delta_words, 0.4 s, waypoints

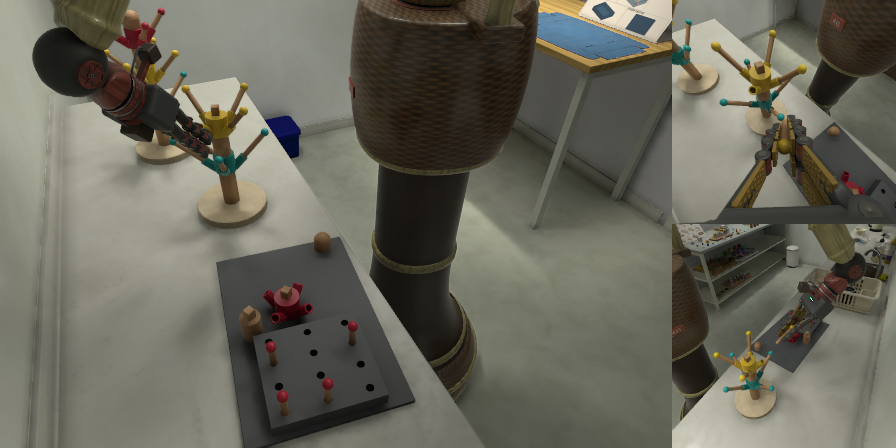R -253 432 733, 28 76 59, 94 -10 -32, 10. Base. Camera 697, 0 65 76, 100 1 0

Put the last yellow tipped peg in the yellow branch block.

R left 53 up 8 away 65 tipaway 2 cw 5 tipright 4 close 10 B500500500
